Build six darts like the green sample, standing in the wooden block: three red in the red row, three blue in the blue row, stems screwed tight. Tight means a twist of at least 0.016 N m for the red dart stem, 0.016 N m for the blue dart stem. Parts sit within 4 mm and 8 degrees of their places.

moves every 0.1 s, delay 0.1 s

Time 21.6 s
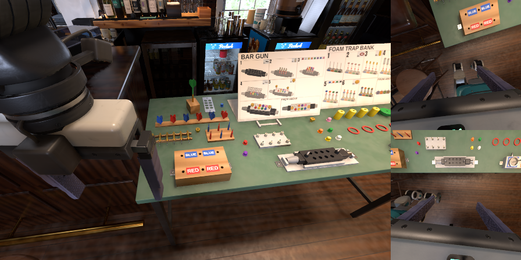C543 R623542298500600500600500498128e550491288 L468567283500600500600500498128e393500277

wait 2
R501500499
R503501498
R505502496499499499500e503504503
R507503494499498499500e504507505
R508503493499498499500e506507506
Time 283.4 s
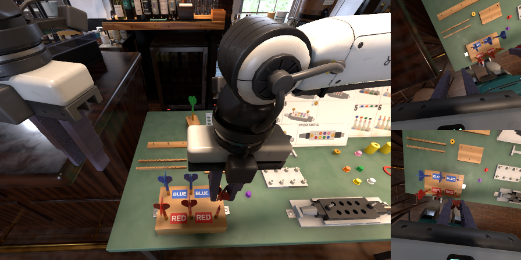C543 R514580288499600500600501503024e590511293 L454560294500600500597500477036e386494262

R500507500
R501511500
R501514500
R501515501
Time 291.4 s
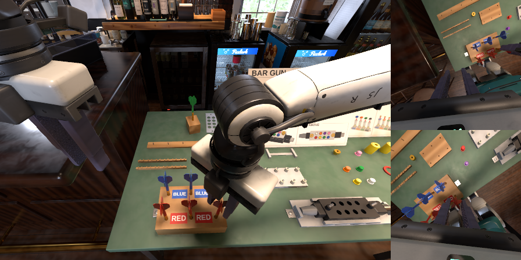C543 R515593287500600500573500432036e588512294 L454560294500600500597500477036e386494262

hold
hold
R500496500
R500490500
R500480500e502489495
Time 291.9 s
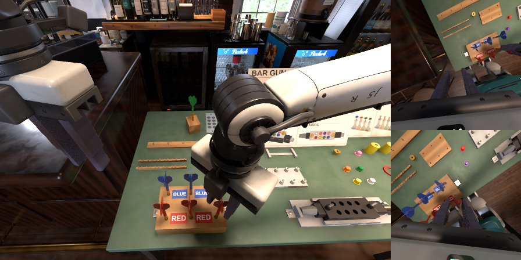C543 R515592287500600500573500432036e588511294 L454560294500600500597500477036e386494262

R498472500e502484493
R494470500e497485495
R488472500e490486498
R479479501e480488502
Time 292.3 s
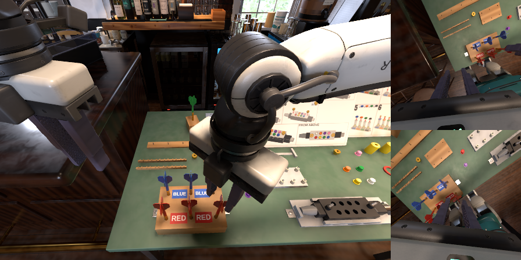C543 R513580287500600500573500432036e586504292 L454560294500600500597500477036e386494262

R472488501e472492505
R470498501e471497507
R474507501e474500506
R483516501
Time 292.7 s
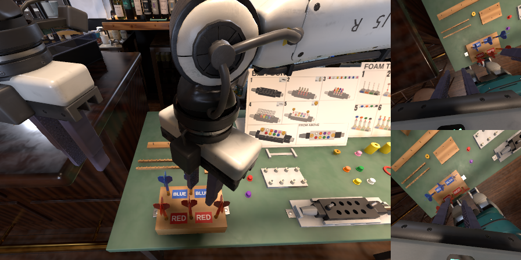C543 R501576288501600500573499432036e574502294 L454560294500600500597500477036e386494262

R491521500
R496523500
R499523500
R500519500
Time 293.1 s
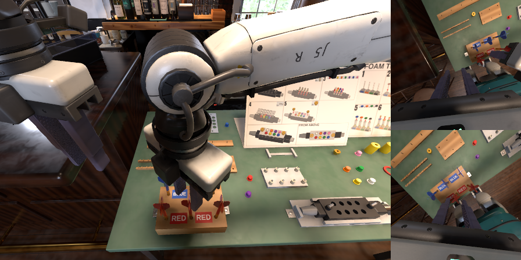C543 R497586288501600500573500432036e570507296 L454560294500600500597500477036e386494262

R500516500
R500513500
R500511500
hold
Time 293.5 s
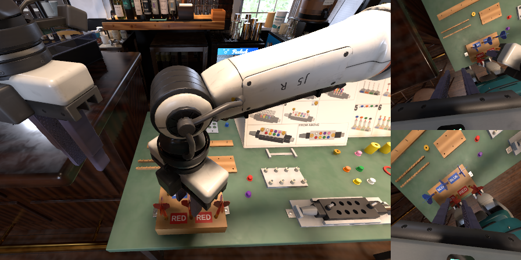C543 R497592288500600500573500432036e570510298 L454560294500600500597500477036e386494262

hold
hold
R500500500500500500464
hold
hold
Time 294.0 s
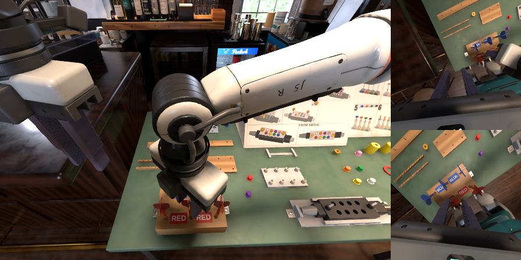C543 R497593288500600500573500432036e570510298 L454560294500600500597500477036e386494262

hold
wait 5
R501500500
hold
R502500499
